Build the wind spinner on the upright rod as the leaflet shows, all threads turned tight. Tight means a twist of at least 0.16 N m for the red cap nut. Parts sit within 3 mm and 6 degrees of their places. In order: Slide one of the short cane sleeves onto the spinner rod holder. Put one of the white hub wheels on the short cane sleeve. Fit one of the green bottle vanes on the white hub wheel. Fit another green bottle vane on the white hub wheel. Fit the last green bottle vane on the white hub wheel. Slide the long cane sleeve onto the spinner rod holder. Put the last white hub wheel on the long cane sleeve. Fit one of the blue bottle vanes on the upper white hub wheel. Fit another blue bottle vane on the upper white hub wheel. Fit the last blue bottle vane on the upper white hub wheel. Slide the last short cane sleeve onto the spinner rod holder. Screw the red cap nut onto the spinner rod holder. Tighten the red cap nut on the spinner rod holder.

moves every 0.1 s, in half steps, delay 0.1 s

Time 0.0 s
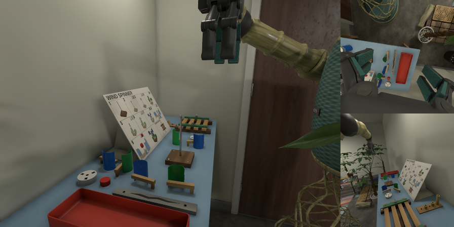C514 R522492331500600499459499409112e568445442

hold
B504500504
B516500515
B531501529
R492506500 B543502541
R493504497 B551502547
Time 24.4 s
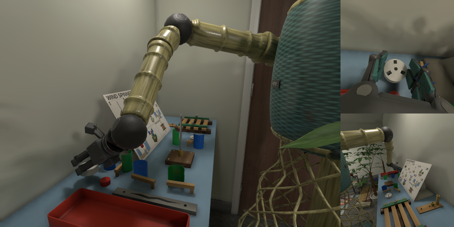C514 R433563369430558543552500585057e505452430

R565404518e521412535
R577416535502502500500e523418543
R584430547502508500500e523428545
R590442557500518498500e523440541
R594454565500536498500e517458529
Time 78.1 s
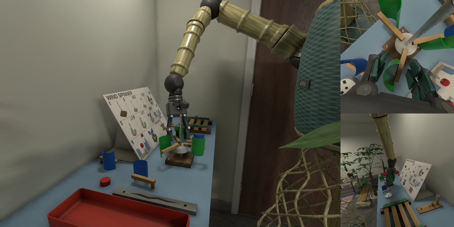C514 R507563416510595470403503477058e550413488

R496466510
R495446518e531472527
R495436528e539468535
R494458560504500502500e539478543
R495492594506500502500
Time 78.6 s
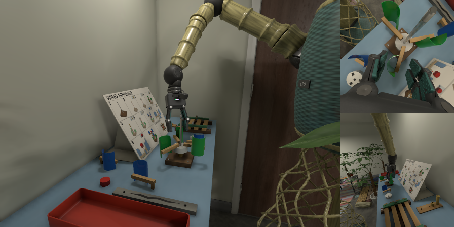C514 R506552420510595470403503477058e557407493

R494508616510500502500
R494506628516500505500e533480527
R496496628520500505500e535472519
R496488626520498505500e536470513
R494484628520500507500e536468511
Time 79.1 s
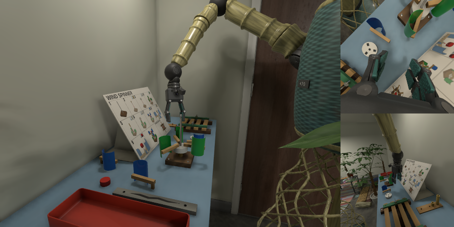C514 R505551451506598480403502477058e567403504

R494482630522500507500e536470509
R494480630522500507500e534474509
R492478626518500505500e532480515
R486478628514500502500e533494533
R480484627508500502500e532512549
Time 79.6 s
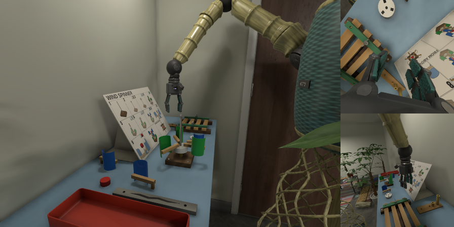C514 R504546486501600496403500477058e577397510

R470492627e526530555
R456498619502500500504e510542550
R433514594e481556533
R412526569e453568516
R411534541e444566500
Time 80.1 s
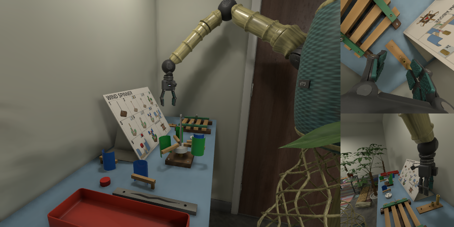C514 R493545518500600499403500477062e581406524

R423534521e446556492
R444526510e456542488
R462514505e472526491
R480506499502500502500e486514496
hold
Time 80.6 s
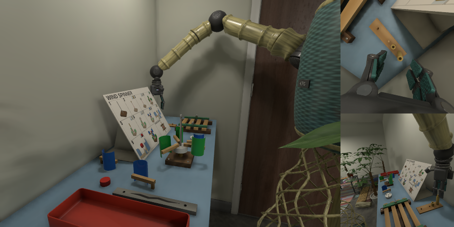C514 R475553525501600499403501477062e569420523

R500500498
hold
hold
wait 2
R500498496
hold
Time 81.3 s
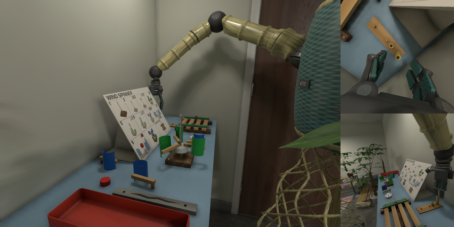C514 R474553525500600500403500477062e569421523

hold
hold
R502518492500500500470
R504538486
R502546490
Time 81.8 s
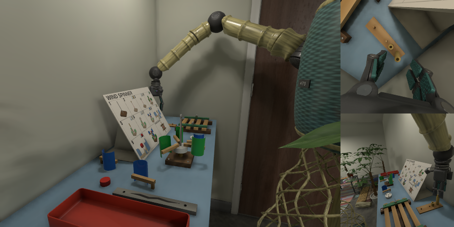C514 R475556524500600500403500477058e568421523

R500540496
R500532498
R500522498
hold
R502502498
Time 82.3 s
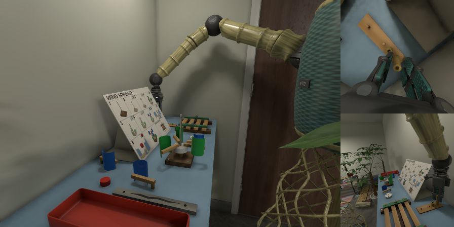C514 R475565523500600500403500477032e564426521

R502498498500500500468
hold
hold
hold
hold
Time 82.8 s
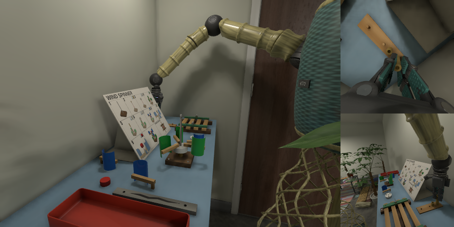C514 R475565523500600500403500477013e564426521

hold
R500484498e508494504
R502468498e516482505
R514446490e526460501
R531428479e538440499
R549412468e552422498
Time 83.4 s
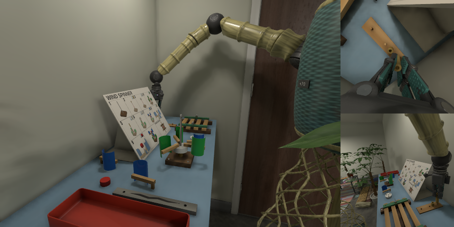C514 R476559522500600500403500477013e567422522

R562406456500496500500e560416494
R558412436500490498500e557420486
R551424418500484498500e543430475
R541438399500478498500e529440469
R534448387500472498500e517452467
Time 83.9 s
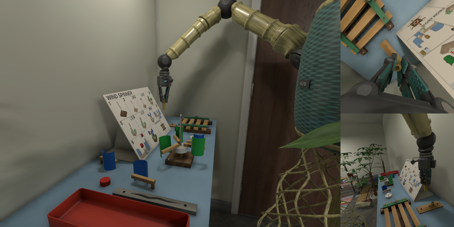C514 R490536508499600500405499470013e581400519

R526458383500468498500e507462464
R520464379500466498500e499470462
R516470376500466498500e493476462
R516472374498466498500e487478458
R514474374498466500500e486480455
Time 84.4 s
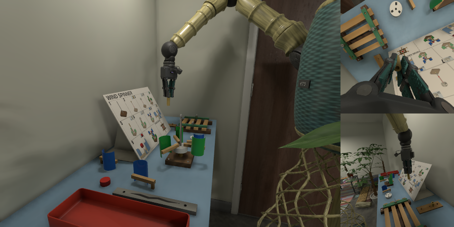C514 R497525477500600501417500444013e583390508

R512476374498468500500e482486455
R512480374500468500500e478490453
R510480374500466500500
R512482374498466500500
R512482376498468498500e472498451
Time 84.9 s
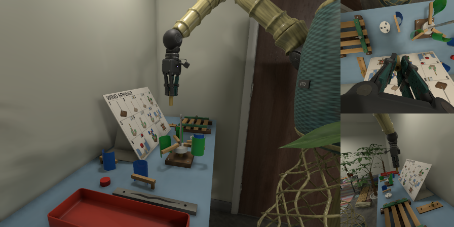C514 R500518443500600501439501421013e578385494

R512488378498468500500e468504451
R510494382498468500500e466504447
R508500396498472500500e468508449
R505502414498478500500e471510457
R504504438498486500500e479508469
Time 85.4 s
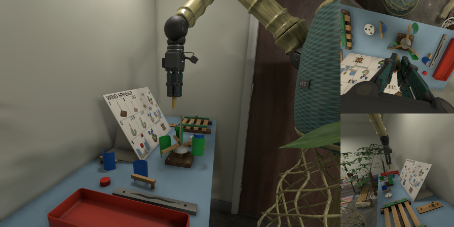C514 R503515411500600501464501407013e570384478

R503502460500492500500e487506480
R501502482e492504490
R500500494e498500498
Re500500502
hold
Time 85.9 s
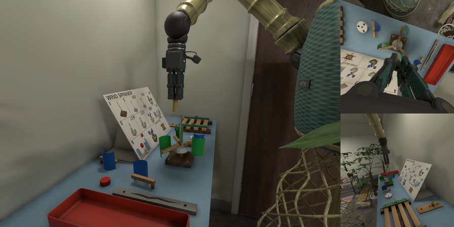C514 R503516402500600501471501404013e566385473

hold
hold
hold
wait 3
R512500500498500494500
R524500503496500490500
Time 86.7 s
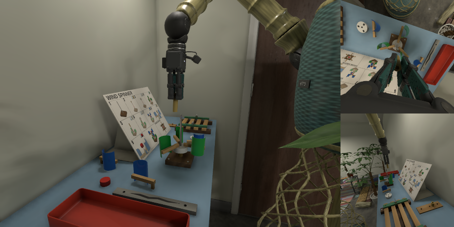C514 R504516402501600500471501404013e566386473

R526500503496500488500
R522498503496500490500
R512496500498500494500
R506494498500500496500
R502498498
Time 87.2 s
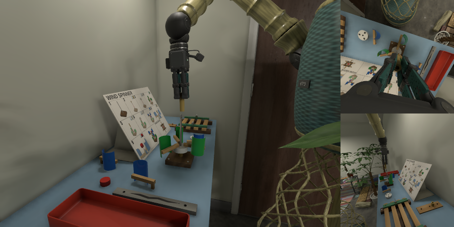C514 R509515402509600498471500404013e566387478

R500504500
R498508500
R500510500
R500508500
R500508500
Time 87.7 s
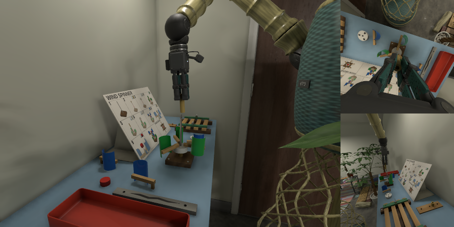C514 R509517402509600498471501404013e566388477

hold
hold
hold
R500512498
R500524498
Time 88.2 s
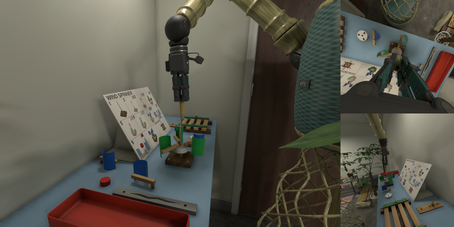C514 R509518402509600498471500404013e565388477

R500520500
R500520500
hold
hold
R496510500
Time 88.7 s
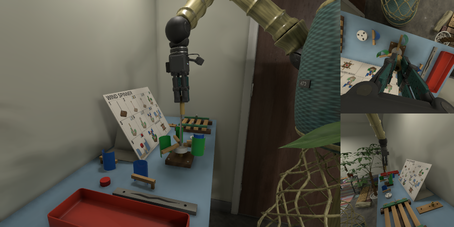C514 R509519402509600498471500404013e565389476

R496502500e498506506
R498500498
R504500496
R506500500
R502500504
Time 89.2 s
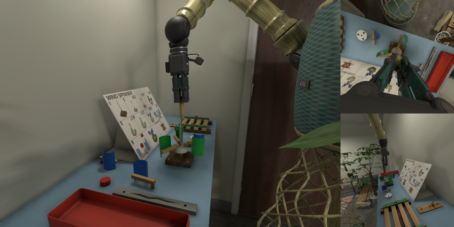C514 R509519402509600498472501404013e564389477

R496500502
R496500496
R502500496
R506500500
R502500502
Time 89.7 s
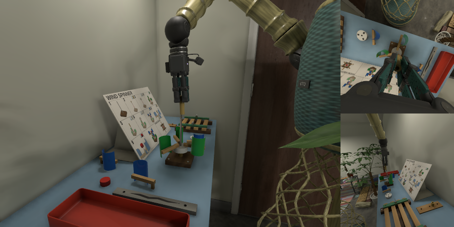C514 R509519402509600498471501404013e565389477

R494502502
R496510500
R500518498
hold
R502520498
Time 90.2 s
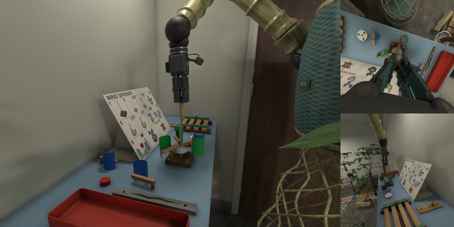C514 R509519402509600498471501404013e564389477

hold
hold
R502510498
R504502496
R498500496
R494500498
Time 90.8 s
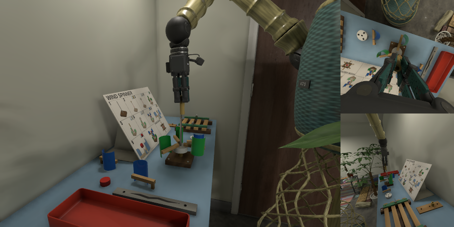C514 R509519402509600498471501404013e565388476

R498500502e498504508
R506500504e502500510
R504500500
R500500494
R496500498
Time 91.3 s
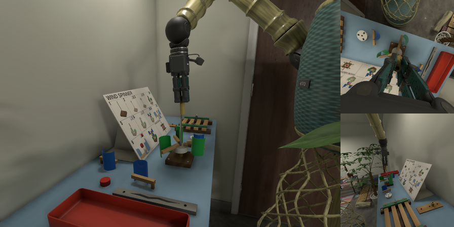C514 R509519402509600498472500404013e565389477

R496500506
R502500504
R508502496
R504510494
R498516496
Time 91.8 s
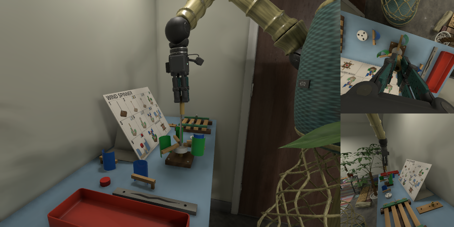C514 R509519402509600498471500404013e565389477

R498518500
R498518500
hold
hold
R498510500
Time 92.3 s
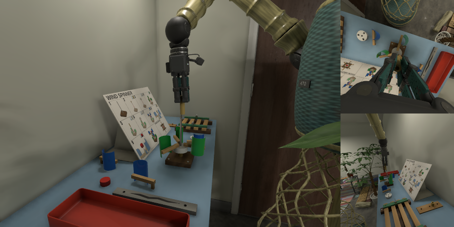C514 R509519402509600498471501404013e564389477

R496504500
R498502500
R500502496
hold
R504502496
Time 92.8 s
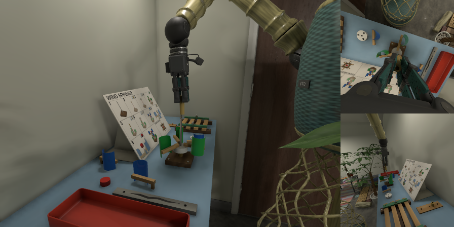C514 R509519402509600498471501404013e565389476

R504502500
R504502502
R502502504
R500502504
R498502502
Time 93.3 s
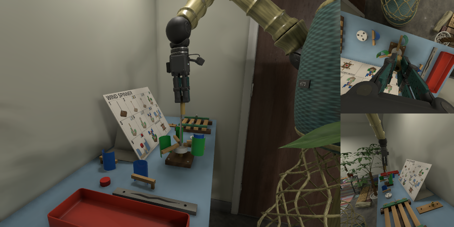C514 R510519402509600498471500404013e565388477

R496502500
R498510498e494508500
R500516496e492508498
R500518498e492508498
hold
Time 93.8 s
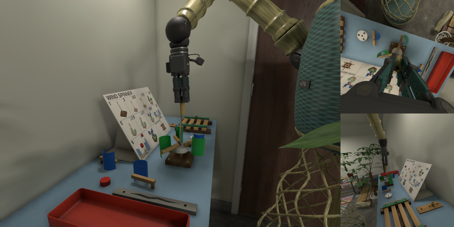C514 R509519402509600498471501404013e565389477

hold
R498510496
R498504494
R502502498
R506502504
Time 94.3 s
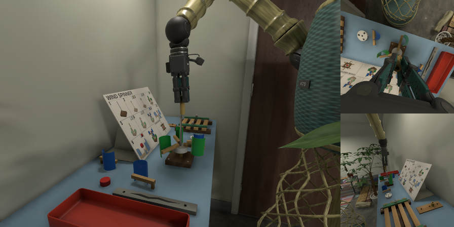C514 R509519402509600498471501404013e565389476

R502502504
R494502500
R498502496
R504502494
R504502500
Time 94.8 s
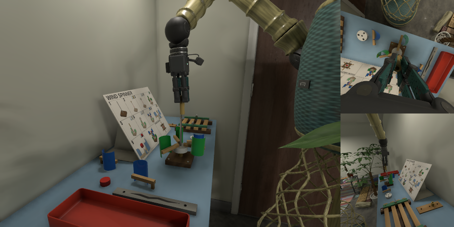C514 R509519402509600498471501404013e565389477

R500502506
R496502502
R496502492
R500510492
R502516498e492508502
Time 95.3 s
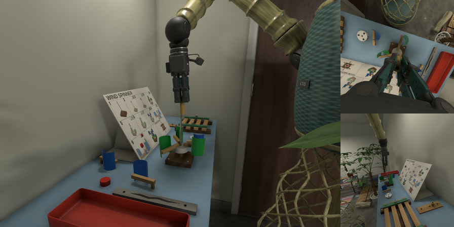C514 R509519402510600498471501404013e565389476

R502518502
hold
hold
hold
R502510502
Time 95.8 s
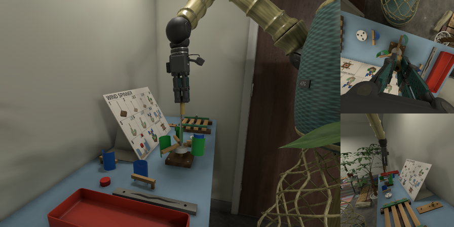C514 R509519402509600497472500404013e565389477

R502502504
R500500502
R496500498
R500500496
R504500496
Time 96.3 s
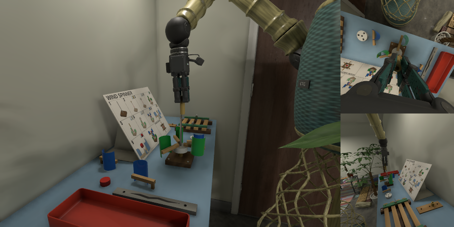C514 R509519402510600498471500404013e565389477

R502500502
R498500504
R498500500
R500500494
R502500496
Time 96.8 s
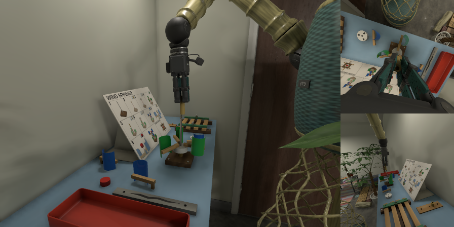C514 R509519403509600498471500404013e565389477

R504502502
R502508504
R500516502
R498518500
hold
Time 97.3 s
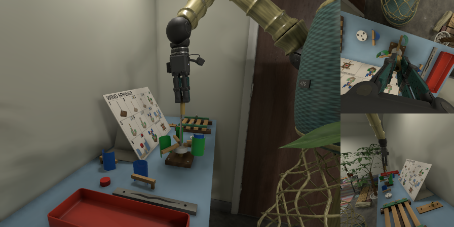C514 R510519402509600497471500404013e565389477

hold
R498510500
R500502502e500504504
Re500502506
R502502502
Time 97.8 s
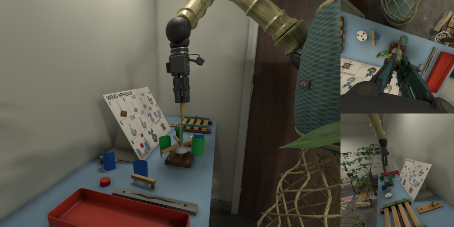C514 R510519402510600498471500404013e565389477

R504502500
R504502498
R502502496
hold
R500502496
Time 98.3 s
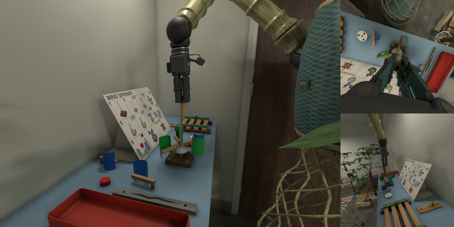C514 R510519402509600498471501404013e565388477

R498502496
R498502498
R498502502
R498510502
R500516500
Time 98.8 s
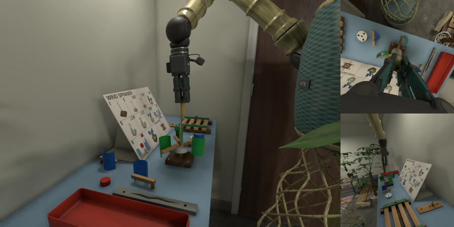C514 R510519402509600498471501404013e565389477

hold
R500518500
hold
hold
R500506500500500502500
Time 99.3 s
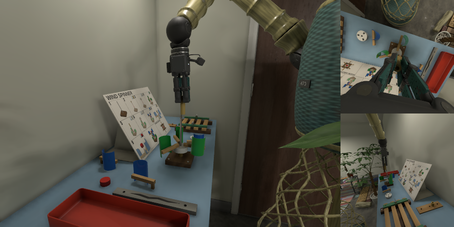C514 R510519402509600498471500404013e565388477

R498494500502500506500
R488486500504500508500
R478482495502500508500e506490490
R472486495502500508500e500496492
R472494497502500508500
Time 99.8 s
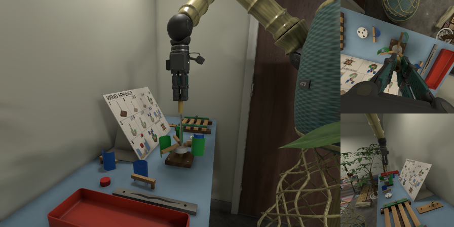C514 R507517402504600499471500404013e567386475

R482498497
hold
hold
hold
hold
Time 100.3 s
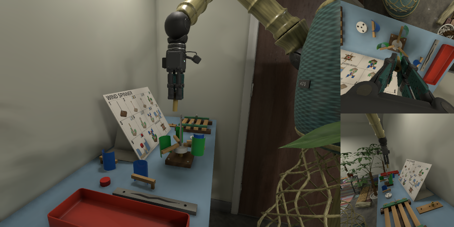C514 R503516402500600500471500404013e566385473

hold
hold
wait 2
R512500498
R526500499498500498500
R528500501
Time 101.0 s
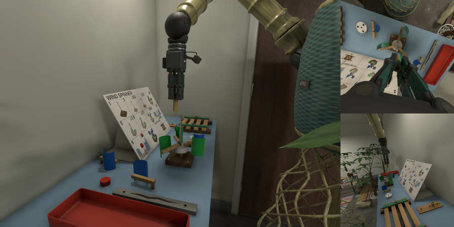C514 R504516402500600500471500404013e567385473

R524500501498500496500
R514504500
R504506500
R500508498
R500508498
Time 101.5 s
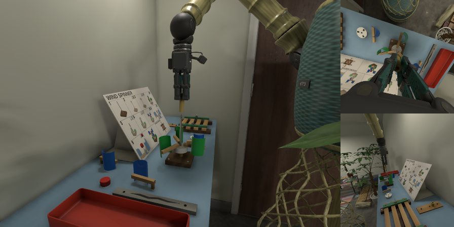C514 R509517402502600498471499404013e568384475

R500508500
R500508500e496506506
R500510500
R500508500
R500504498
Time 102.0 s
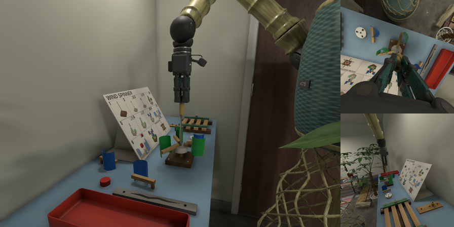C514 R509519402502600498471499404013e567386474

hold
hold
R502500500498500500500
hold
R502502500
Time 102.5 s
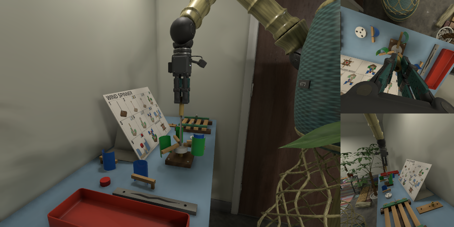C514 R509520402502600498471499404013e567386474

R502514498
R500524498
R500518498
hold
hold
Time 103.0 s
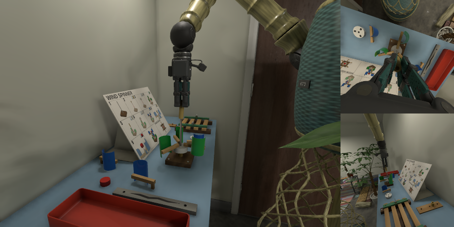C514 R509523402502600498471499404013e565387473

hold
R502522498
R502548498e474520489
R500568498e465532485
R502582498e459538479
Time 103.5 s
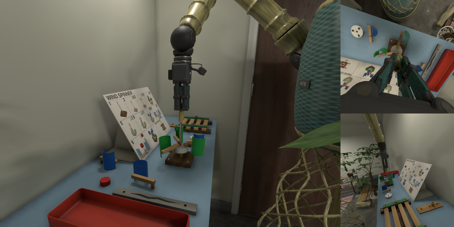C514 R509528402501600498471499404013e563388471

R504580498e461538477
R504568498
R504554498
R504540498
R504528498
